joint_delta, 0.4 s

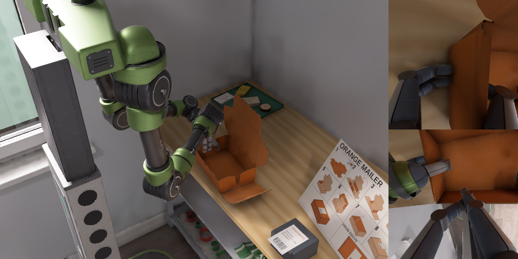R joints -31 -1 104 37 -72 123, 425 70 126, 7 14 -99, -9 -99 -14, 0, tips 0 22 139, 12 23 158, -12 24 157. L joints 7 3 74 62 -83 57, 516 119 13, 29 -36 -89, -17 -93 32, 9, tips 0 16 129, 12 -10 130, -12 -10 130. Torso joints 731. Base. Camera -287 -1188 1296, 37 70 -60, 86 -51 -6

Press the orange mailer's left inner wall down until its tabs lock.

R528480527478455491500t500511491i500491497m500495499 L490496513476515518491t500496498i500502499m500502500
